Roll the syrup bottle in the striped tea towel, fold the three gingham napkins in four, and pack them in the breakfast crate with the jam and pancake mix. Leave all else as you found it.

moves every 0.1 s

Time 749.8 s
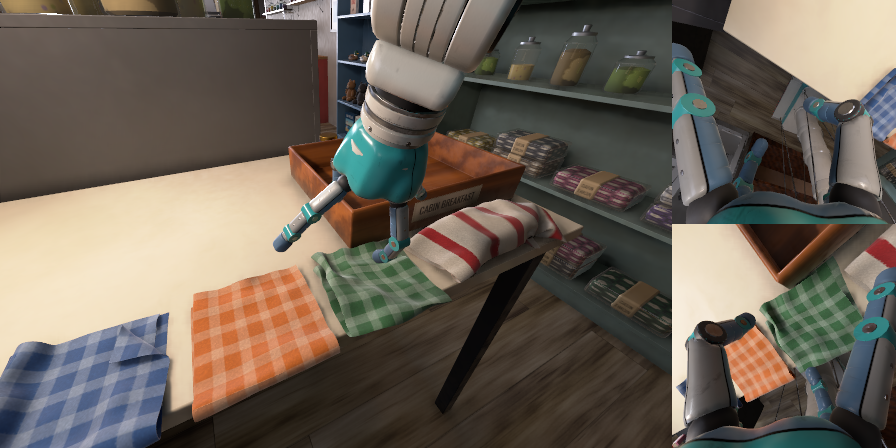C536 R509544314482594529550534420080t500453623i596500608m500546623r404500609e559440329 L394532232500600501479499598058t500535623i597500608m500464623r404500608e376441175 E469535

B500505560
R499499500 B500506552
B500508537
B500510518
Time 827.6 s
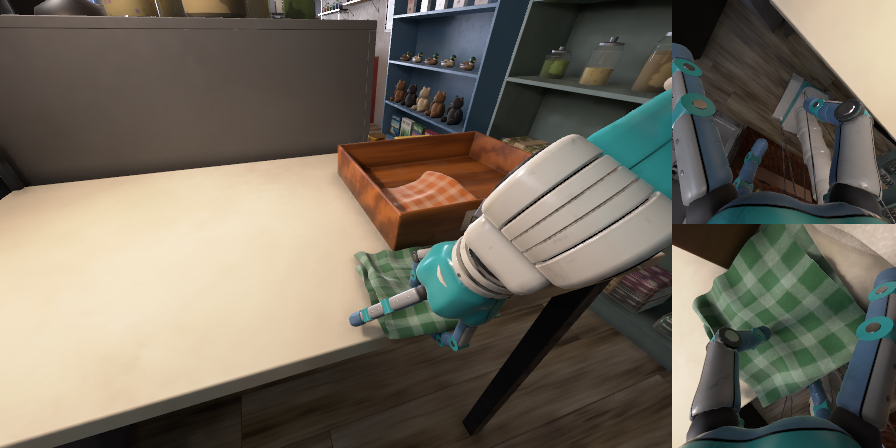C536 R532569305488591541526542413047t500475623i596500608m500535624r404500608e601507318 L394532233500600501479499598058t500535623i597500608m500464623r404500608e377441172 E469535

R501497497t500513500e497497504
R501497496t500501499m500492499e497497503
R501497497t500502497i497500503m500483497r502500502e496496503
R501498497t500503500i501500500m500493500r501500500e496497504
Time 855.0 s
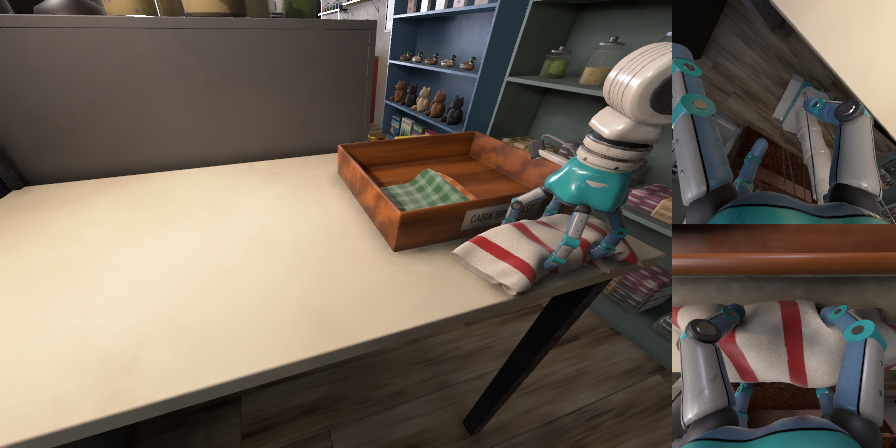C536 R585562330498600507588505453103t500443623i555500623m500559623r442500623e631458302 L394532233500600501479499598058t500535623i597500608m500464623r404500608e377441172 E469535

Rt500517500i477500499m500476500r524500500
Rt500517499i475500498m500474499r525500499
Rr525500499
Rr526500499
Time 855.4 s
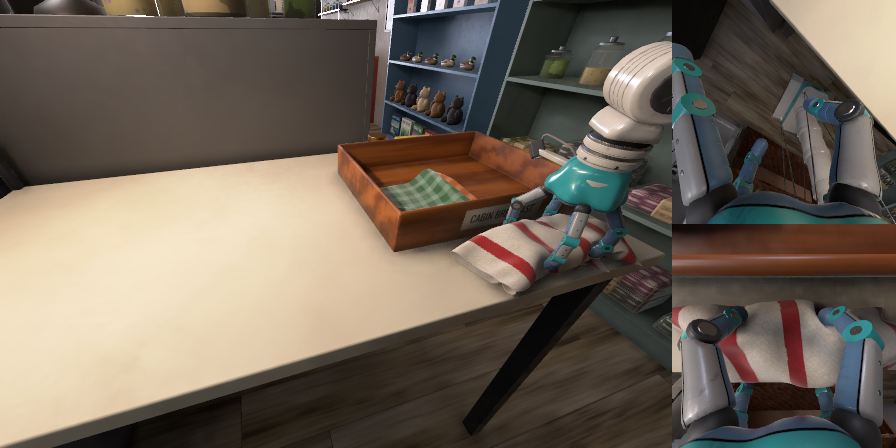C536 R585562330498600507588505453098t500445623i553500623m500556623r443500623e631457302 L394532233500600501479499598058t500535623i597500608m500464623r404500608e377441172 E469535

Rt500516500i476500498m500475499
Rt500517500
Rr526500499
Ri475500498m500475499
hold
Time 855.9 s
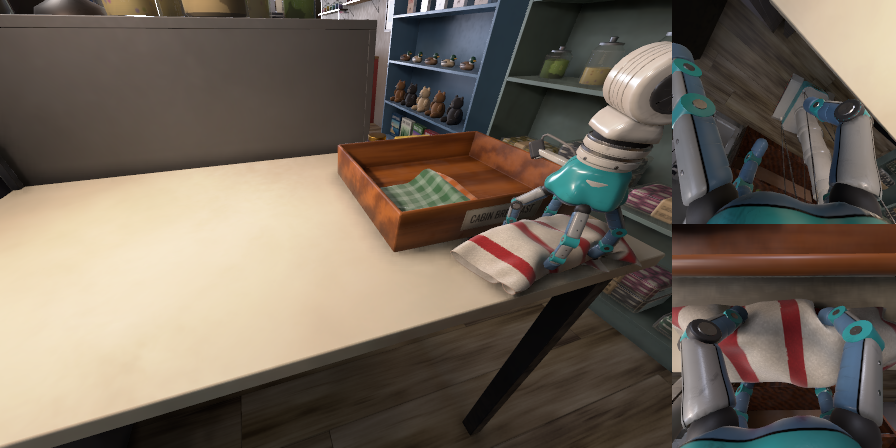C536 R585562330498600507588505453098t500445623i553500623m500556623r443500623e631457302 L394532233500600501479500598058t500535623i597500608m500464623r404500608e377441172 E469535

hold
R501498499
R501496499
R500494500
R500492500
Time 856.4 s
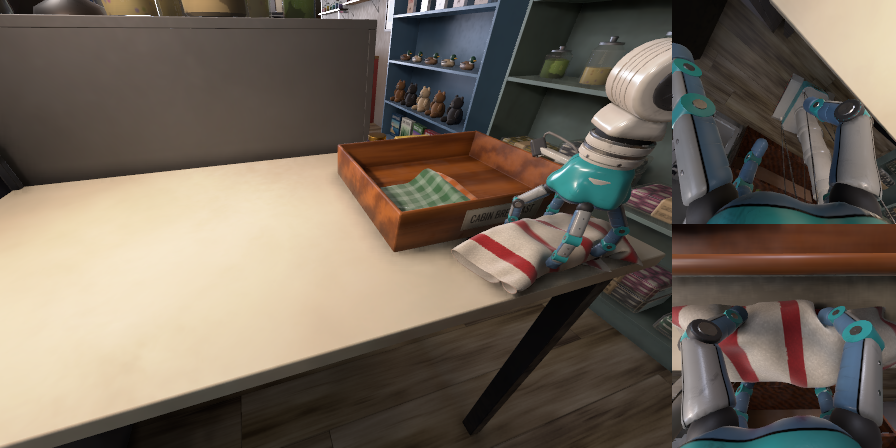C536 R585561330498600507588505453098t500445623i553500623m500556623r443500623e631457301 L394532233500600501479500598058t500535623i597500608m500464623r404500608e377441172 E469535

R500489500
R500488499500500500500
R500487499
R500486500
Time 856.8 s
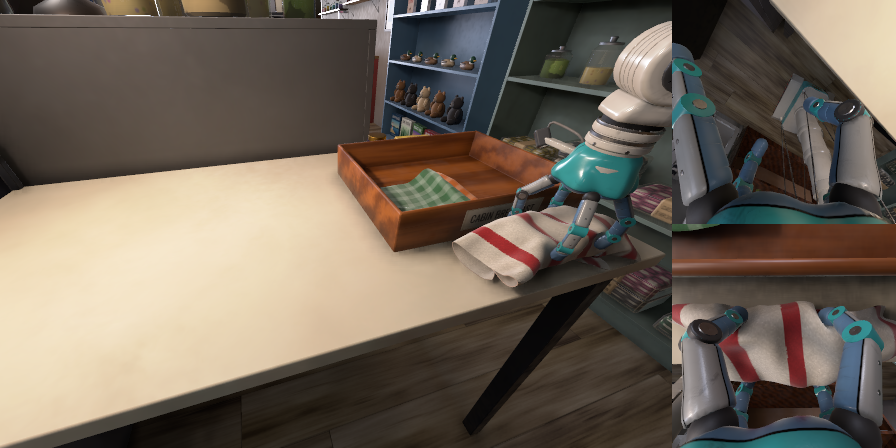C536 R585557330498600507588505453096t500445623i553500623m500555623r443500623e631454300 L394532233500600501479500598058t500535623i597500608m500464623r404500608e377441172 E469535

R500485500
R500483499
R500483499
R500485499
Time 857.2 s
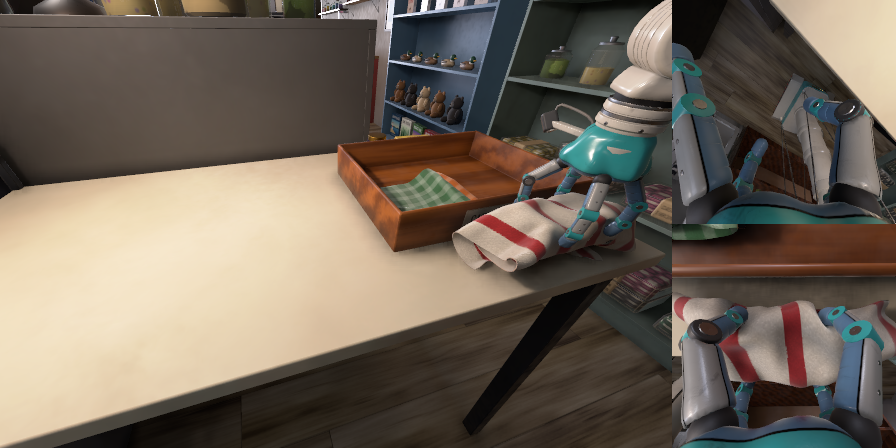C536 R585552330498600507588505453096t500445623i553500623m500555623r443500623e632449298 L394532233500600501479500598058t500535623i597500608m500464623r404500608e377441172 E469535

R500490500
R500495500
hold
hold
hold
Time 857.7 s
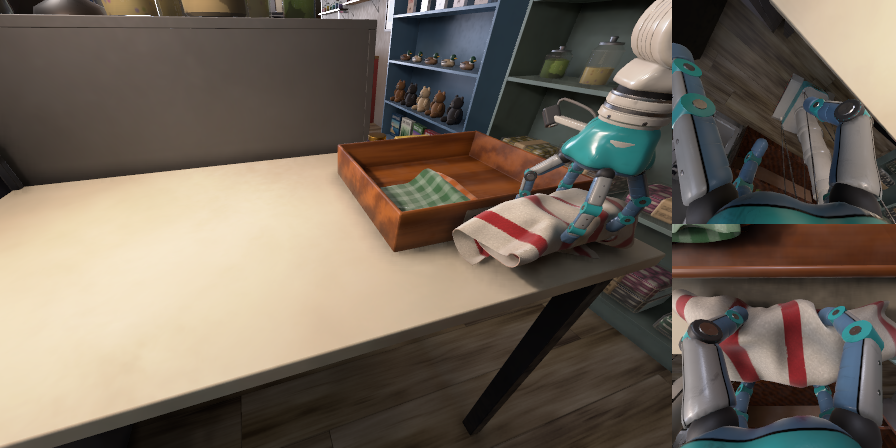C536 R585550330498600507588505453096t500445623i553500623m500555623r443500623e631448297 L394532233500600501479500598058t500535623i597500608m500464623r404500608e377441172 E469535

R500490499
R500483500
R500480500
R501481500
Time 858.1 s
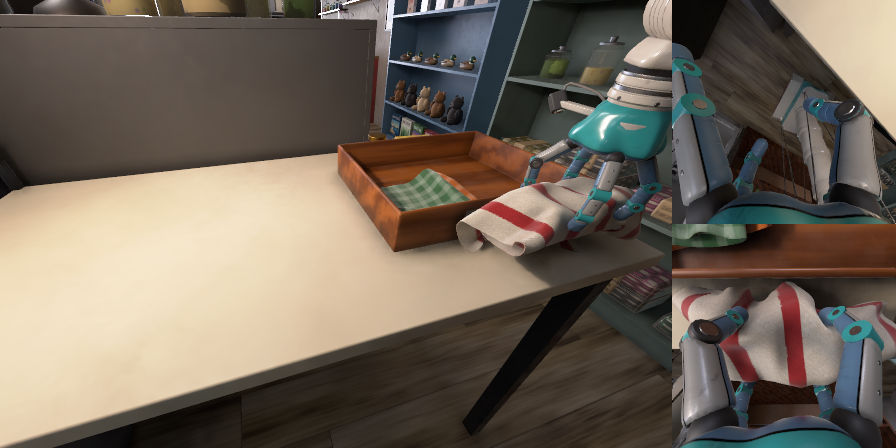C536 R585545330498600507588505453096t500445623i553500623m500554623r443500623e631445295 L394532233500600501479500598058t500535623i597500608m500464623r404500608e377441172 E469535

R501482500
R501483500r527500498
R500484500
R501485501
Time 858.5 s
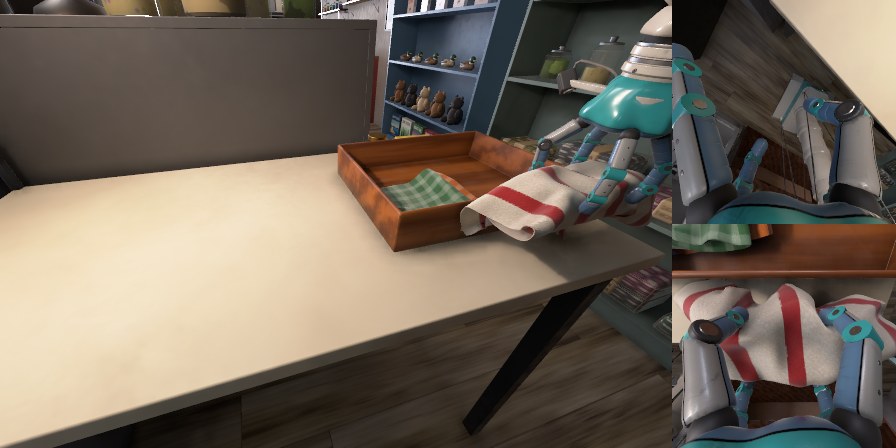C536 R585539331498600507588505453095t500446623i553500623m500554623r442500623e631440292 L394532233500600501479500598058t500535623i597500608m500464623r404500608e377441172 E469535

R501486503499501500500e502499495
R500486506
R498486509
R498487511t500516499
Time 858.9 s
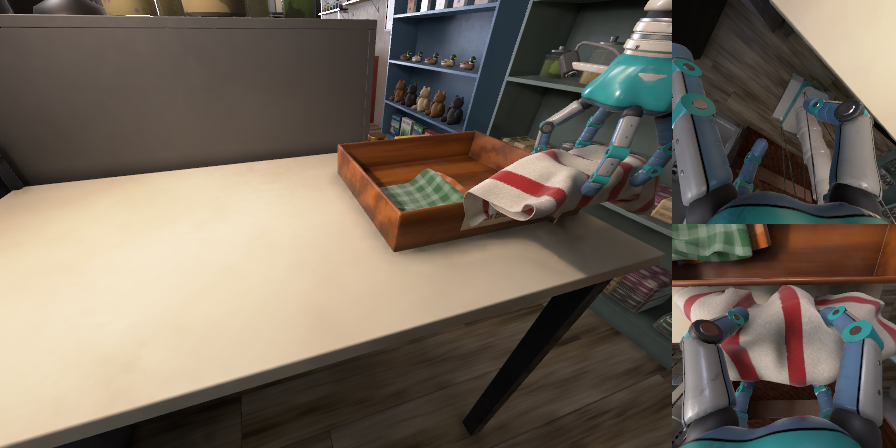C536 R585534334498600506588504452095t500446623i553500623m500554623r442500623e632440291 L394532233500600501479500598058t500535623i597500608m500464623r404500608e377441172 E469535

R497487514
R497488515
R497489518501501500500
R496491519
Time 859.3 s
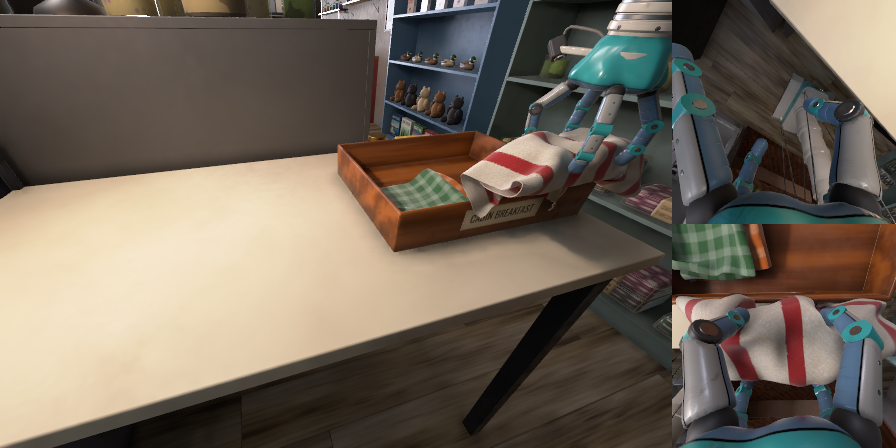C536 R584530341498600506587504452094t500447623i553500623m500554623r441500623e631442293 L394532233500600501479499598058t500535623i597500608m500464623r404500608e377441172 E469535

R496493518i474500497
R496494518
R496496517500501501500
R496497518501502501500
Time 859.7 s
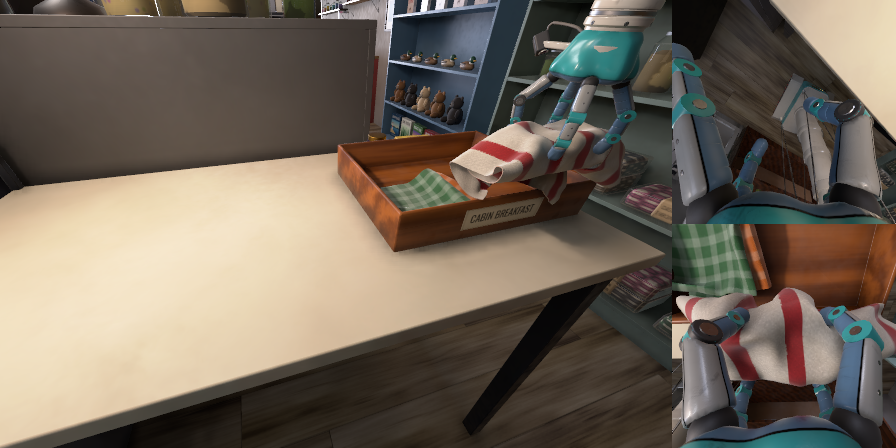C536 R582529348497600506587505450094t500447623i553500623m500554623r441500623e631446297 L394532233500600501479499598058t500535623i597500608m500464623r404500608e377441172 E469535

R495497519501502500500
R495497520500503500500
R495497521500503500500
R495498521501503500500
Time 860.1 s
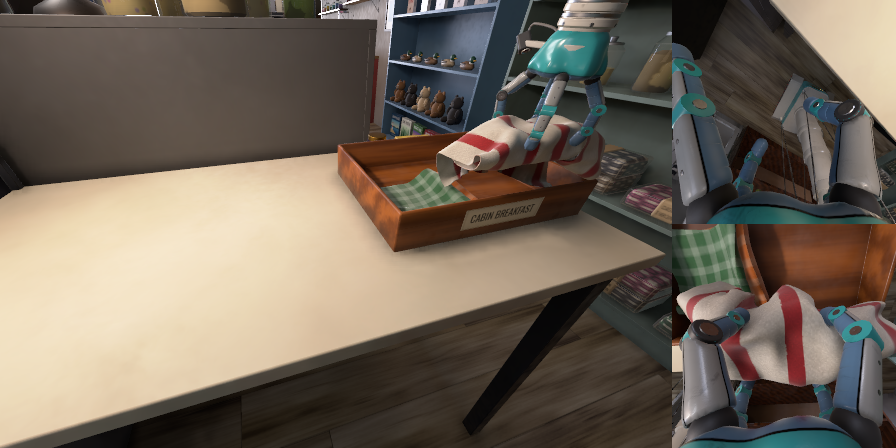C536 R580529357498600506584505447093t500447623i553500623m500554623r441500623e629451303 L394532233500600501479499598058t500535623i597500608m500464623r404500608e377441172 E469535

R494497522501502500500
R495497522501503500500
R495498521501503501500
R495498520501503501500
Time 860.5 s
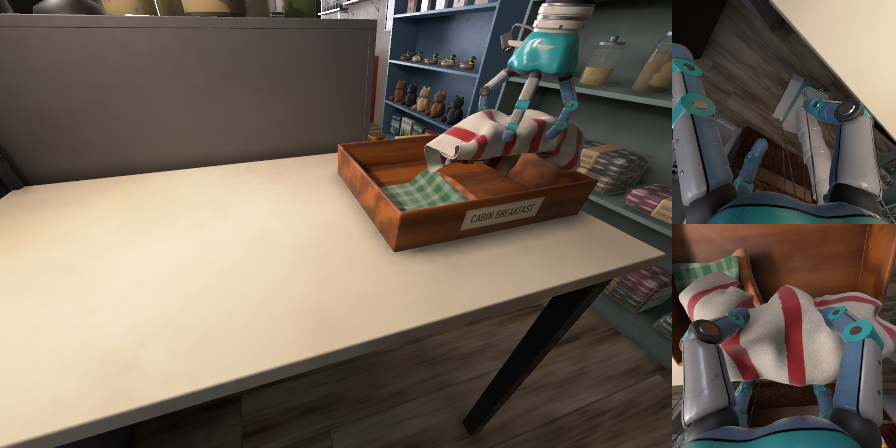C536 R578530367497600507582506443093t500447623i553500623m500554623r441500623e625457309 L394532233500600501479500598058t500535623i597500608m500464623r404500608e377441172 E469535

R495497520
R495497519501502500500
R495498518501503500500
R495498516500503500500
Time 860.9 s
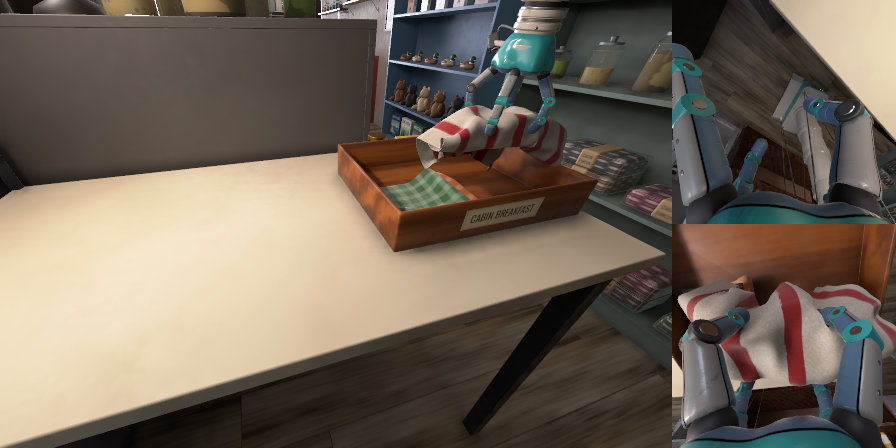C536 R575530375497600507580507440094t500447623i553500623m500554623r441500623e621461314 L394532233500600501479500598058t500535623i597500608m500464623r404500608e377441172 E469535

R496498514501503500500
R496499514501503500500
R497500514501503500500
R497502513501503500500
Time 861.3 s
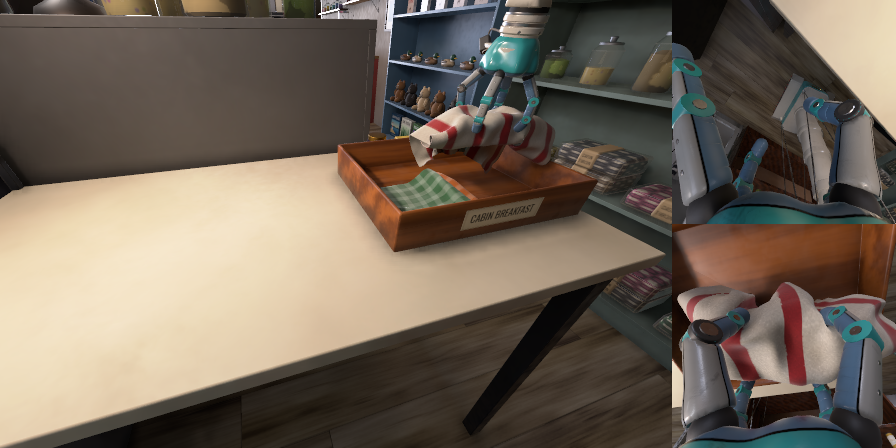C536 R574531381497600508577507437093t500447623i554500623m500554623r441500623e617465318 L394532233500600501479500598058t500535623i597500608m500464623r404500608e377441172 E469535

R497503512501504500500
R497504511501504500500
R497505510501503500500
R498505510500503501500
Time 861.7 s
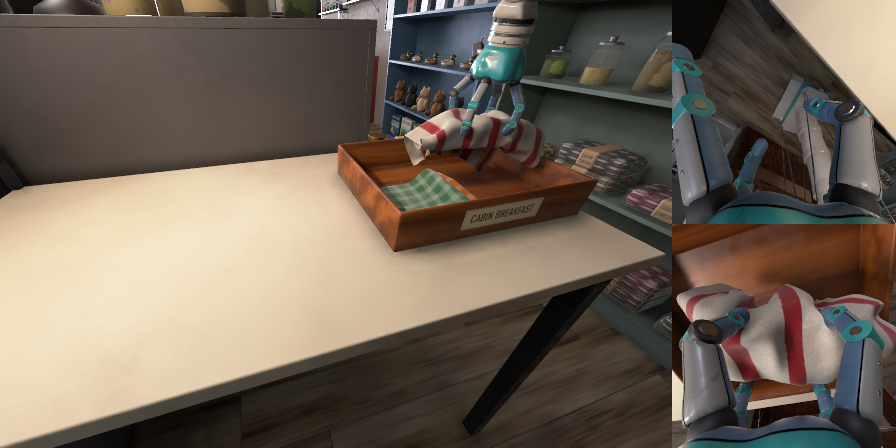C536 R572534386497600509574508433093t500447623i554500623m500554623r441500623e613468321 L394532233500600501479500598058t500535623i597500608m500464623r404500608e377441172 E469535

R497506509500503501500m500477498
R498505508501503500500
R498502504
hold
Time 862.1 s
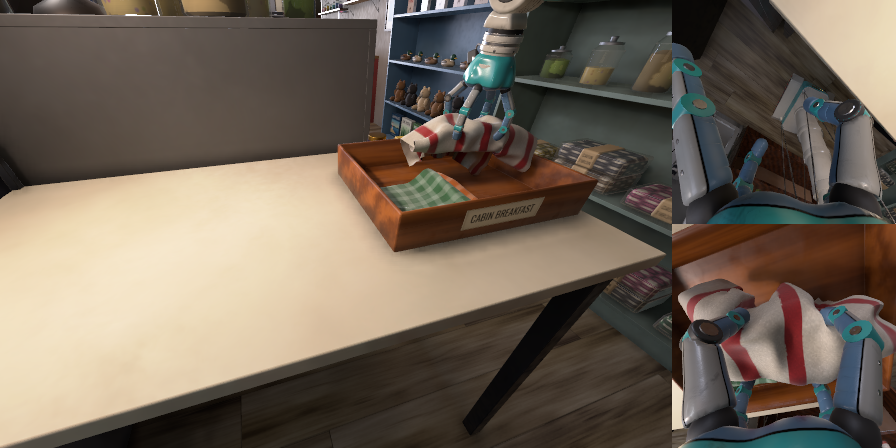C536 R571537389497599510572509431093t500447623i554500623m500553623r441500623e610471323 L394532233500600500479500598058t500535623i597500608m500464623r404500608e377441172 E469535

hold
hold
hold
hold
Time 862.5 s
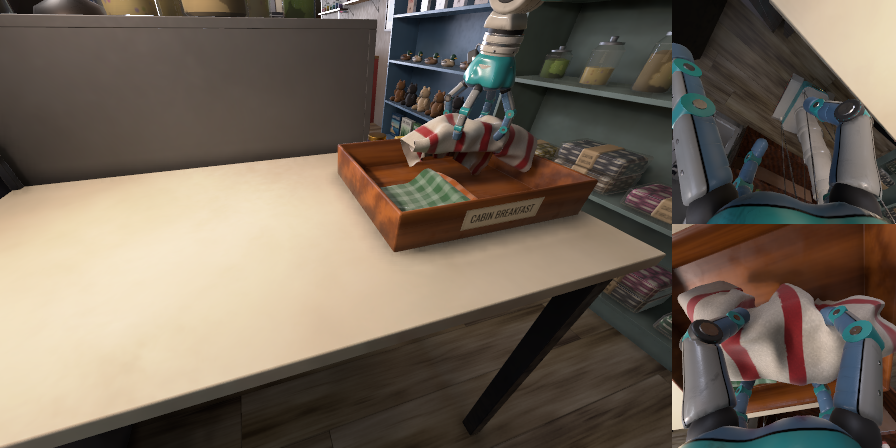C536 R572537389497599510572509431093t500447623i554500623m500553623r441500623e610471323 L394532233500600500479500598058t500535623i597500608m500464623r404500608e377441172 E469535

hold
R500497499500500500500
R500497499
hold
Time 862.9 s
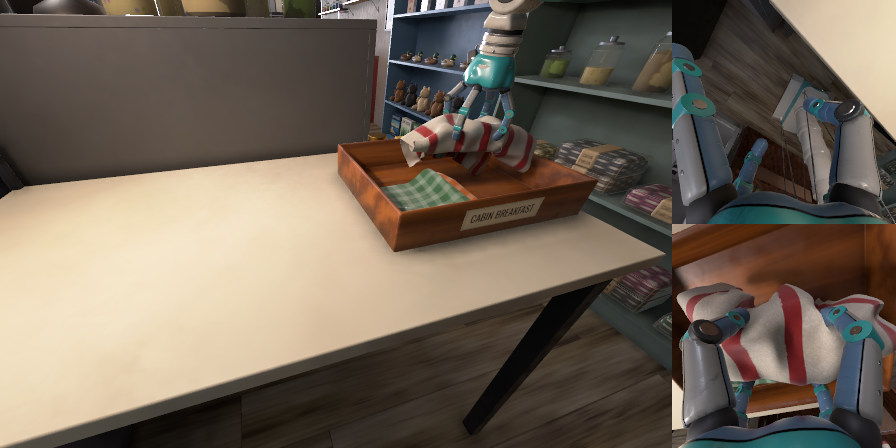C536 R571537389497599510572509431093t500447623i554500623m500553623r441500623e610471323 L394532233500600500479500598058t500535623i596500608m500464623r404500608e377441172 E469535

hold
hold
hold
hold
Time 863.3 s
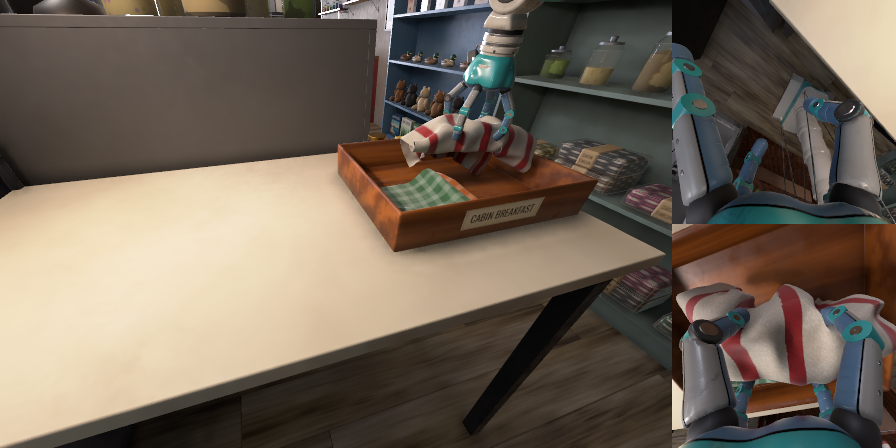C536 R571537389497599510572509431093t500447623i554500623m500553623r441500623e610471323 L394532233500600500479500598058t500535623i597500608m500464623r404500608e377441172 E469535

R500502501500501500500
R499507502500502500500
R499510504500502500500
R499509505500502500500
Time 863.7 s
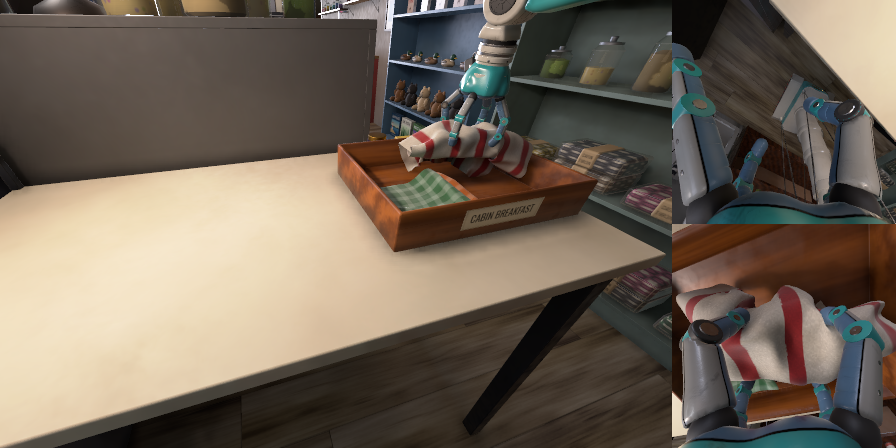C536 R571541391497600510570509429093t500447623i554500623m500553623r441500623e609473323 L394532233500600500479500598058t500535623i597500608m500464623r404500608e377441172 E469535

R498508504
R498507504500501500500
R498507505501500500500
R498506506501498500500
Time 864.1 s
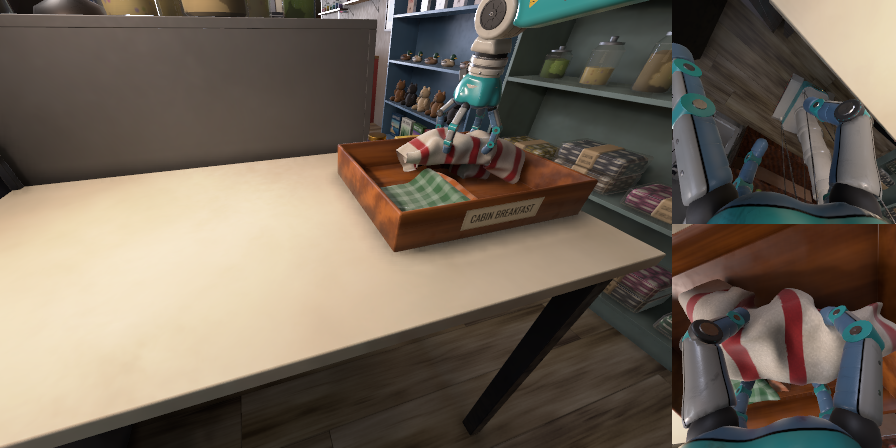C536 R570546393497600509570509429093t500447623i554500623m500553623r441500623e605476325 L394532233500600500479500598058t500535623i597500608m500464623r404500608e377441172 E469535

R497506506501497500500
R498505506501497500500
R498505506501497500500
R498505507501497500500
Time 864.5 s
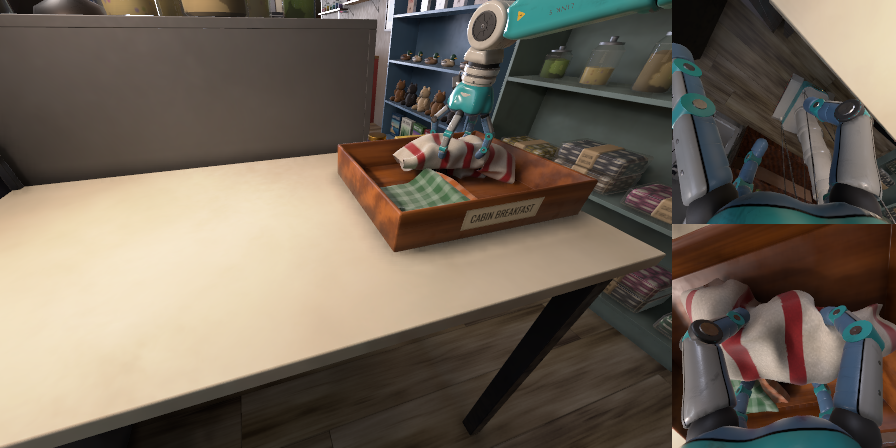C536 R569550396496599510573510432093t500447623i554500623m500553623r441500623e602479326 L394532233500600500479500598058t500535623i597500608m500464623r404500608e377441172 E469535

R497505507501497500500
R498504506501497499500
R498504505501497499500
R499504505501496500500
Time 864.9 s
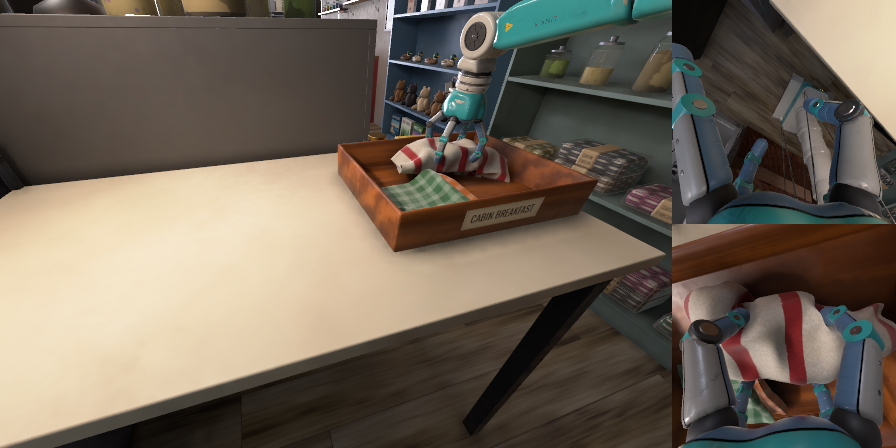C536 R568553399497599511576510436093t500447623i554500623m500553623r441500623e598482328 L394532233500600501479500598058t500535623i597500608m500464623r404500608e377441172 E469535

R498504505501495500500
R499503505501495499500
R498502505501494499500
R499502504501494500500
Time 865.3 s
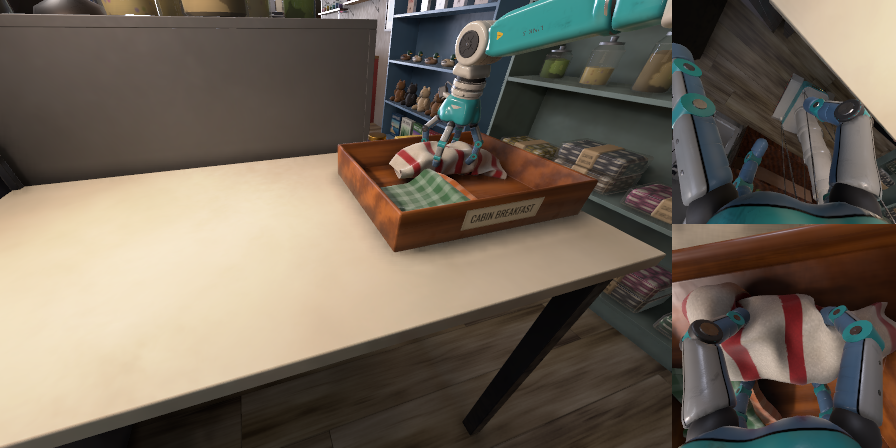C536 R567555402497599512581510443093t500447623i554500623m500553623r441500623e594484329 L394532233500600500479500598058t500535623i597500608m500464623r404500608e377441172 E469535

R499503504501495500500
R500502504501496500500
R499500502501497500500
hold
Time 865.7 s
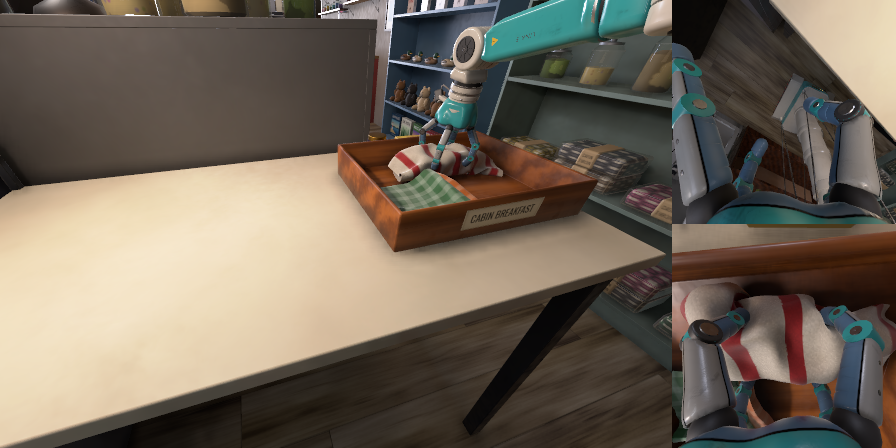C536 R567557404496599513584510447093t500447623i554500623m500553623r441500623e591486330 L394532233500600500479500598058t500535623i597500608m500464623r404500608e377441172 E469535

hold
hold
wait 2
R500498500500499500500
R500500502500497499500
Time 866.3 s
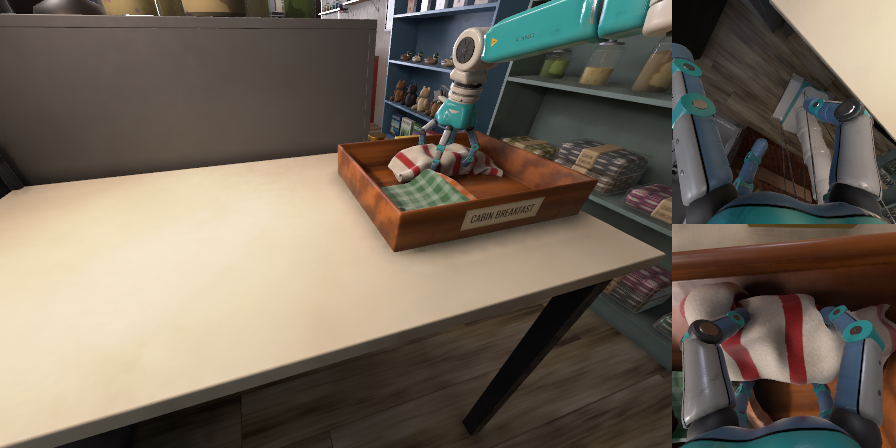C536 R567558404496599513585510448093t500447623i554500623m500553623r441500623e591486330 L394532233500600501479500598058t500535623i597500608m500464623r404500608e377441172 E469535

R499501502500496499500
R499502502500496499500
R500502501501497500500
R501497499500500500500
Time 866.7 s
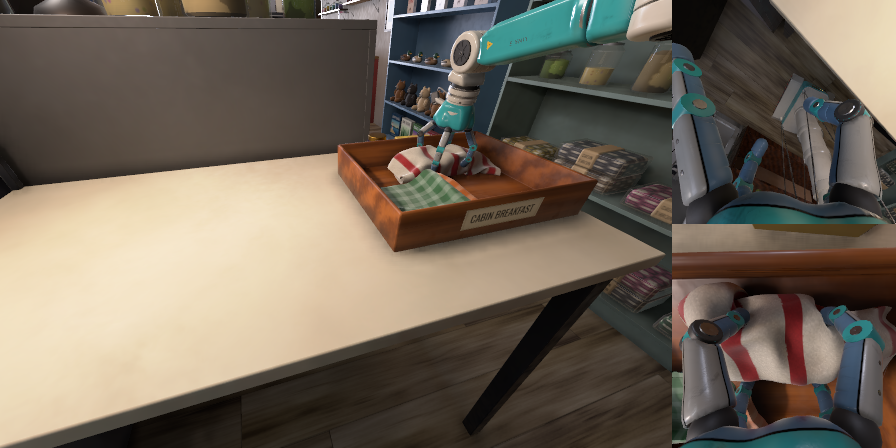C536 R566559405495599513587510452093t500447623i554500623m500553623r441500623e588487330 L394532233500600501479499598058t500535623i597500608m500464623r404500608e377441172 E469535

R501497499500500500500
hold
hold
hold
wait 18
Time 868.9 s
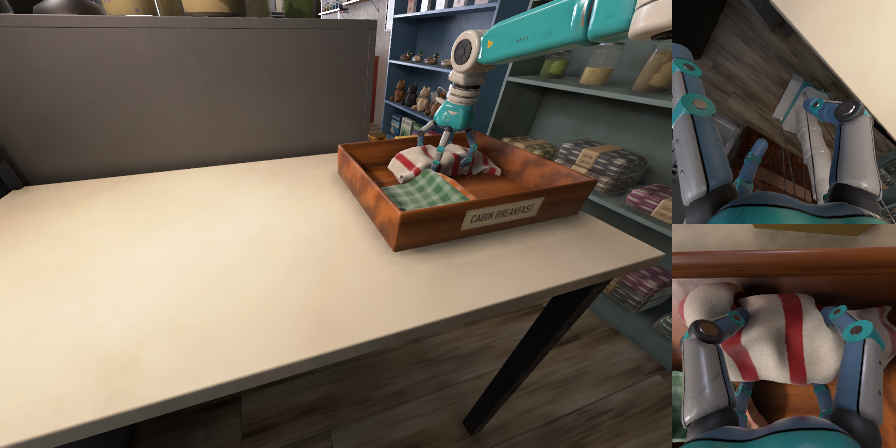C536 R566558405495599512587510452093t500447623i554500623m500553623r441500623e588487330 L394532233500600501479500598058t500535623i597500608m500464623r404500608e377441172 E469535

hold
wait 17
R500498500
R500499500
R500499500501499499500
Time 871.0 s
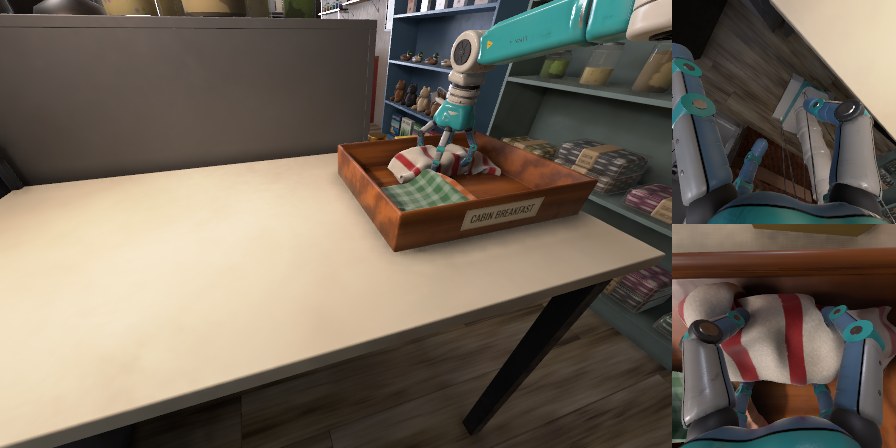C536 R566558405496599512587510452093t500447623i554500623m500553623r441500623e588487330 L394532233500600501479500598058t500535623i597500608m500464623r404500608e377441172 E469535

R500500500
R500501500
R500501500
R500497499500500500500
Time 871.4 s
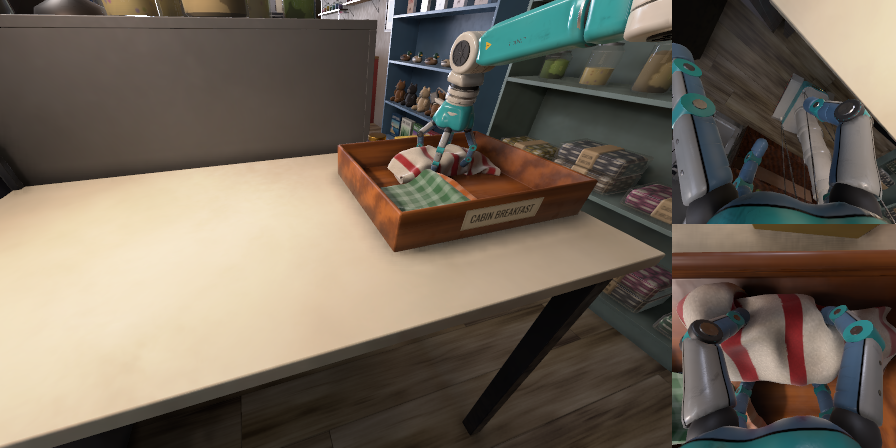C536 R566559405496599513588509453092t500447623i554500623m500553623r441500623e587487331 L394532233500600501479499598058t500535623i597500608m500464623r404500608e377441172 E469535

hold
hold
hold
hold
R501498500
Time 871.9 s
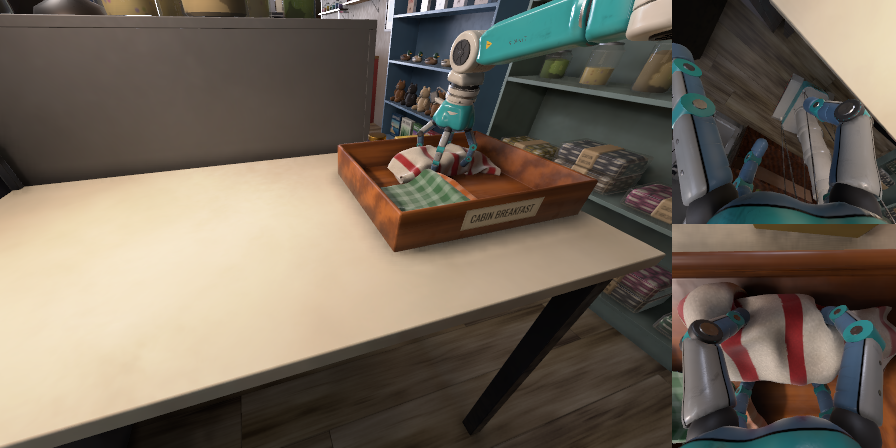C536 R566558405496599512587509452092t500447623i554500623m500553623r441500623e588487330 L394532233500600501479500598058t500535623i597500608m500464623r404500608e377441172 E469535

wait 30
R500499499
R500500499
hold
hold
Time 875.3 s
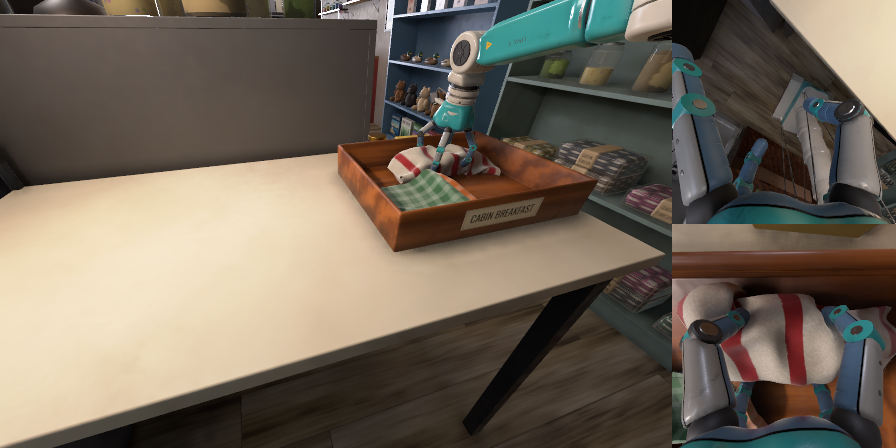C536 R566559405496599513587510452092t500447623i555500623m500553623r441500623e588487331 L394532233500600501479500598058t500535623i597500608m500464623r404500608e377441172 E469535

R500497499
hold
hold
R501498500
R500497499
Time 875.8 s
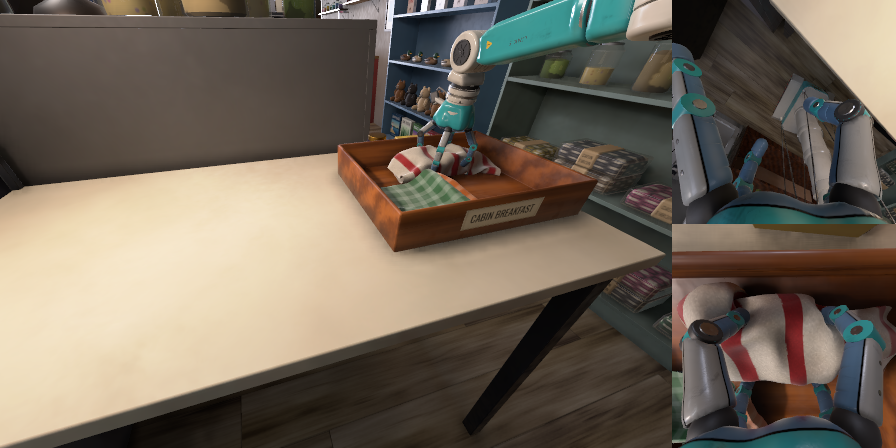C536 R566558405496599512587510452092t500447623i555500623m500553623r441500623e588487330 L394532233500600501479500598058t500535623i597500608m500464623r404500608e377441172 E469535

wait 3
R501499499
Rt500511500i479500499m500483500r523500500
Rt500500501i494500501m500497501r510500502
Rt500491500i506500500m500509500r498500501
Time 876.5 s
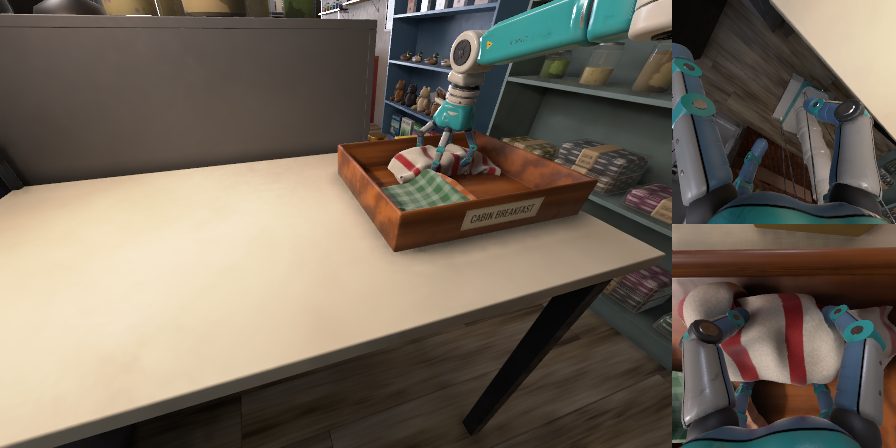C536 R566559405496599513587510452094t500446623i555500623m500553623r441500623e588487330 L394532233500600501479500598058t500535623i597500608m500464623r404500608e377441172 E469535

R500498500t500490500i509500500m500511500r495500501
Rt500491499i509500499m500512499
Ri506500499m500506499
Rt500499500i502500500m500502500
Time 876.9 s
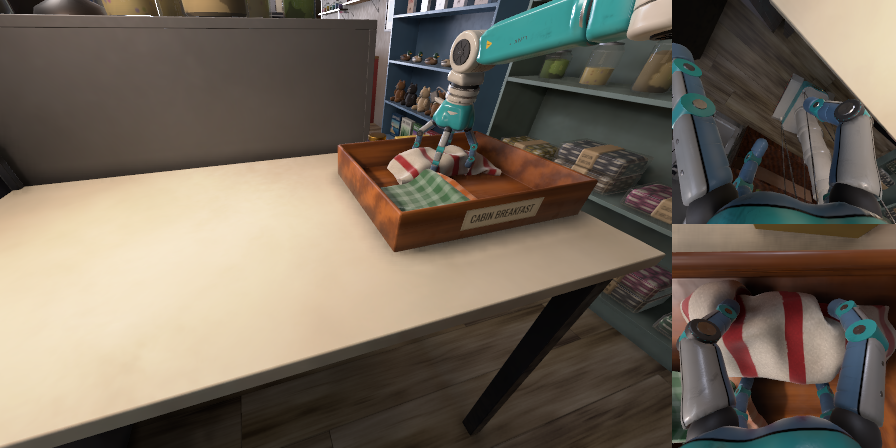C536 R566558405496599513588510453116t500436623i564500623m500564623r436500624e588487330 L394532233500600501479500598058t500535623i597500608m500464623r404500608e377441172 E469535

Rm500499500
Ri499500500
Ri499500500r501500500
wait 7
R501498499
R501496500
R501493499
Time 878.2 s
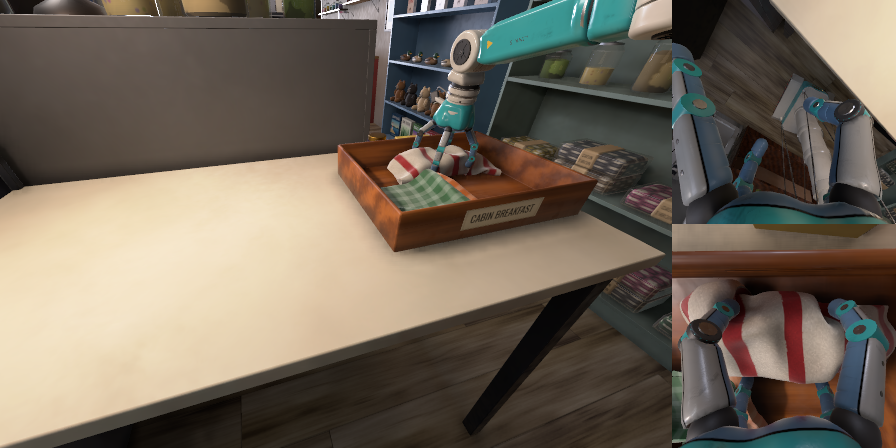C536 R566558405496599513588509453114t500436623i564500623m500563623r436500624e588487330 L394532233500600501479500598058t500535623i597500608m500464623r404500608e377441172 E469535

R501490499
R501489498
R500488498
R500487498
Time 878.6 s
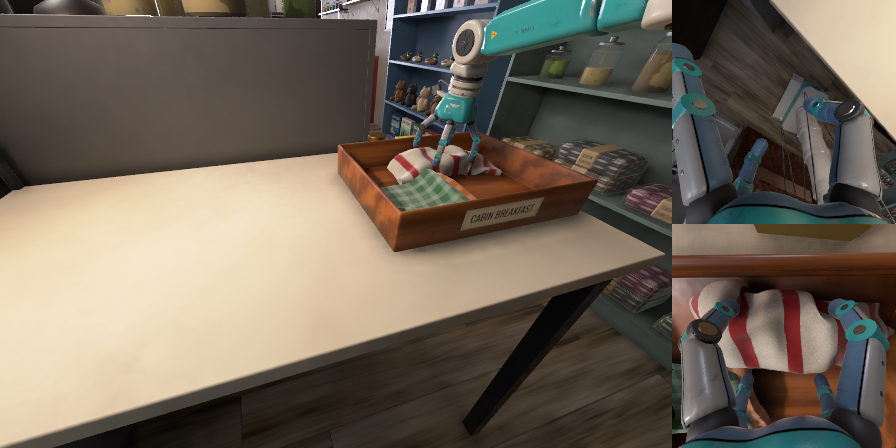C536 R566554404496599513588510453114t500436623i564500623m500563623r436500624e590484330 L394532233500600501479500598058t500535623i596500608m500464623r404500608e377441172 E469535

R501486498
R501484498
R501482498
R501480497
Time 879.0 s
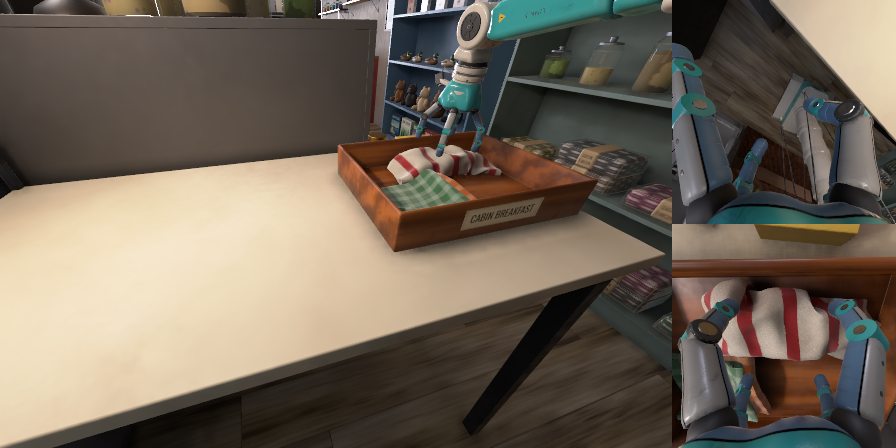C536 R567548404496599513587510453114t500436623i564500623m500563623r436500624e593481330 L394532233500600501479500598058t500535623i597500608m500464623r404500608e377441172 E469535

R501479497
R501477497
R501478497
R500486498
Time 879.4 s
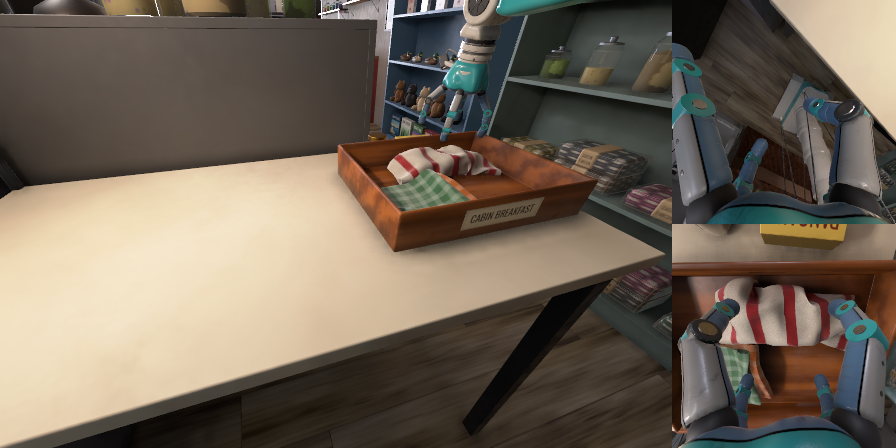C536 R567539403496599513588510453114t500436623i564500623m500563623r436500624e597476329 L394532233500600501479500598058t500535623i596500608m500464623r404500608e377441172 E469535

R500494499
hold
hold
R498498499500507501500t500504500i495500500m500496500r503500500 L506496504500503500500
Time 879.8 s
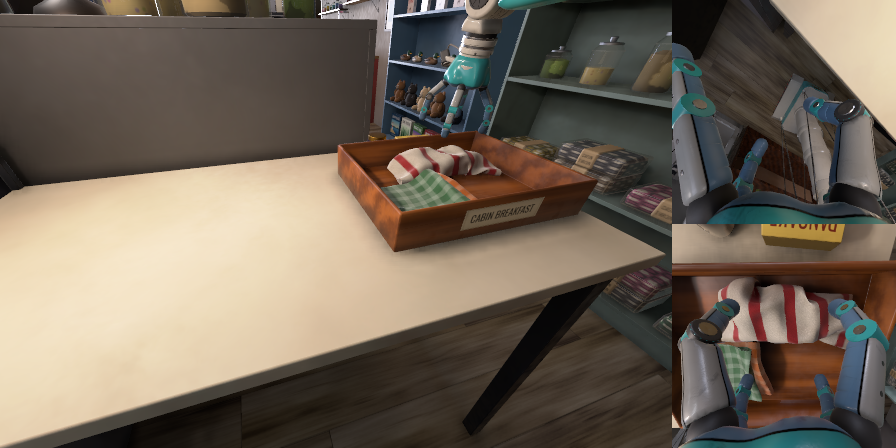C536 R567538403496599513587510452114t500436623i564500623m500563623r437500624e597476329 L394532233500600500479500598058t500535623i597500608m500464623r404500608e377441172 E469535

R494498498499514502500t500512500i487500500m500488500r511500500 L511494508500505500500
R492498498499516502500m500488500 L513493510500506500500
R493498498499516502500t500509500i489500500m500489500r511500500 L513493510500506500500
R493498497500516501500t500505500m500495500r504500500 L513492510500507500500
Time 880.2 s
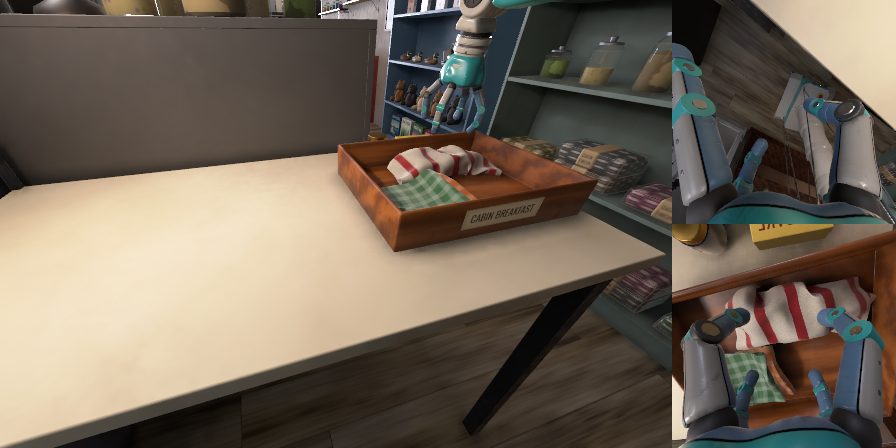C536 R564537402496599512573511432090t500448623i551500623m500551623r448500624e596476330 L400529237500600500488500599058t500535623i597500608m500464623r404500608e377439177 E469535

R493498497500516501500t500504500m500497500r504500500 L514492510500507500500
R493498498499516502500t500495500i495500500m500496500r503500500 L514493510500506500500
R493498498499516502500t500501500i488500499m500487499r512500499 L513493510500506500500
R492497498499515502500t500502500i501500500m500499500r502500500 L513493510500506500500
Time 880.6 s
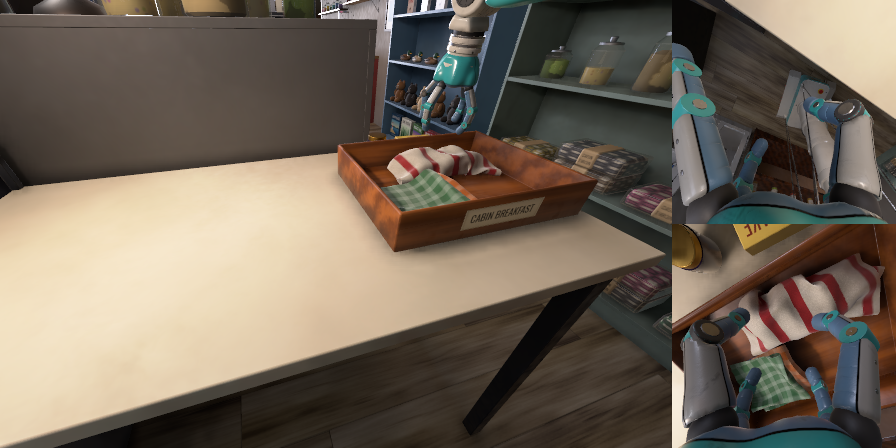C536 R560537401497599512554512417083t500448623i543500623m500544623r454500623e595476330 L405527242500600500498500600058t500535623i597500608m500464623r404500608e377438183 E469535

R492497497499515502500t500508500i495500500m500494500r507500500 L513492510500507500500
R493498497500516502500t500502500i506500501m500506501r496500500 L513492510500507500500
R493498498500516502500i504500500m500505500 L513493510500506500500e504493516
R493498498499516502500m500505500 L513493510500506500500
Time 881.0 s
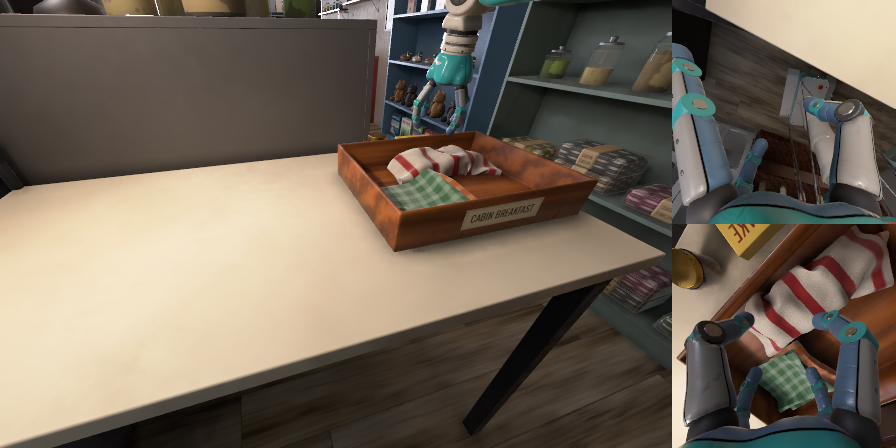C536 R557537401497599512533513406082t500452623i547500623m500547624r453500623e594476330 L411524247500600500508500600058t500535623i597500608m500464623r404500608e378435190 E469535

R493498498499516502500 L513493510500506500500
R493498497499516501500 L513493510501506500500
R493497497499516501500 L513492510501507500500
R493497497499516502500 L513492510500507500500
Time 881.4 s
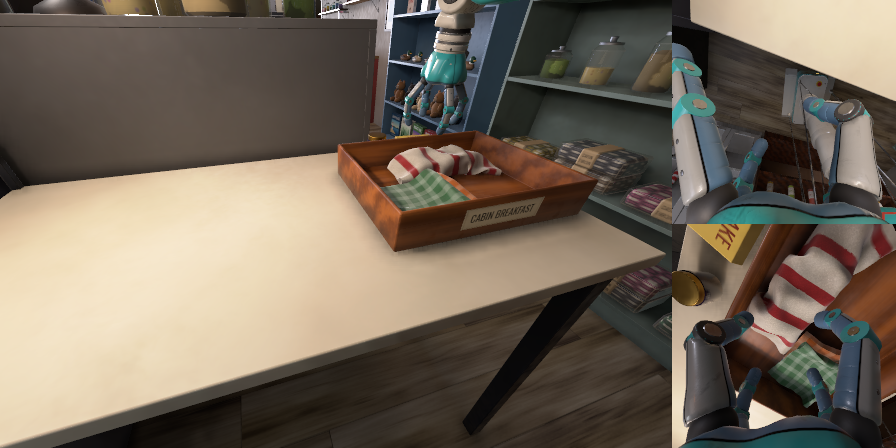C536 R554536400497599511509511401084t500451623i548500623m500548623r452500623e592476331 L416521251500600500517500598058t500535623i597500608m500464623r404500608e380433196 E469535

R492498498500516502500 L513493510500506500500
R492498498500515502500 L513493510500506500500
R493498498499515502500 L513493510500506500500
R493497498499516502500 L513493510500506500500
